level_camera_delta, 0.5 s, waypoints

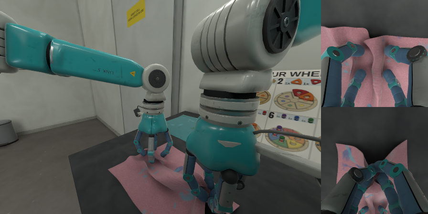R 80 175 123, 1 100 -2, -98 1 19, 0, tips 0 -2 124, 7 0 124, 0 11 123, -12 0 119. L -22 218 274, -2 100 -5, 6 5 100, 42, tips 0 28 123, 28 0 123, 0 -28 124, -28 0 123. Base. Camera 241, 0 27 96, 100 0 0

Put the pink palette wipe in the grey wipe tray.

R500500500t500519487i475500482m500476484r513500492 L500508500501500499501t500500500i500500500m500500500r499500500 B500500500
